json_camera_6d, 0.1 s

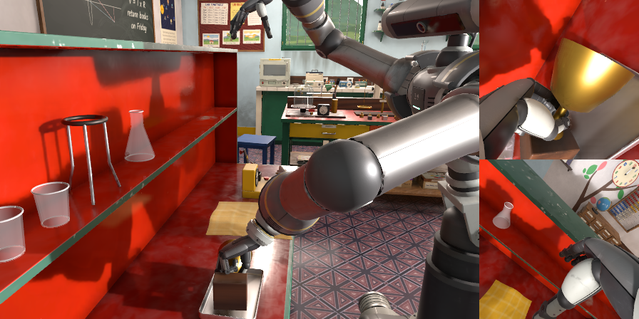R 32 -341 973, 0 96 28, -99 -5 16, 81, tips 13 -10 103, 18 89 104, 3 90 105, -11 90 102, -24 88 86. L -15 271 788, -6 100 2, 99 7 -13, 0, tips 14 -35 102, 19 -46 104, 6 -48 104, -8 -35 48, -19 -34 44. Camera 1291, 0 -96 -28
{"right": {"position": [0.032, -0.341, 0.973], "rotation": [-0.172, 0.275, -0.946, -0.985, -0.051, 0.164], "gripper": 0.081, "thumb": [0.013, -0.010, 0.103], "index": [0.018, 0.089, 0.104], "middle": [0.003, 0.090, 0.105], "ring": [-0.011, 0.090, 0.102], "little": [-0.024, 0.088, 0.086]}, "left": {"position": [-0.015, 0.271, 0.788], "rotation": [0.135, -0.013, 0.991, 0.989, 0.066, -0.134], "gripper": 0.000, "thumb": [0.014, -0.035, 0.102], "index": [0.019, -0.046, 0.104], "middle": [0.006, -0.048, 0.104], "ring": [-0.008, -0.035, 0.048], "little": [-0.019, -0.034, 0.044]}}

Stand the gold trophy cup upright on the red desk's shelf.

{"right": {"position": [0.033, -0.341, 0.973], "rotation": [-0.172, 0.275, -0.946, -0.985, -0.051, 0.164], "gripper": 0.081, "thumb": [0.013, -0.010, 0.103], "index": [0.018, 0.089, 0.104], "middle": [0.003, 0.090, 0.105], "ring": [-0.011, 0.090, 0.102], "little": [-0.024, 0.088, 0.086]}, "left": {"position": [-0.016, 0.234, 0.784], "rotation": [0.070, -0.116, 0.991, 0.995, 0.084, -0.061], "gripper": 0.000, "thumb": [0.014, -0.049, 0.096], "index": [0.018, -0.040, 0.102], "middle": [0.005, -0.040, 0.100], "ring": [-0.008, -0.035, 0.047], "little": [-0.018, -0.034, 0.044]}}
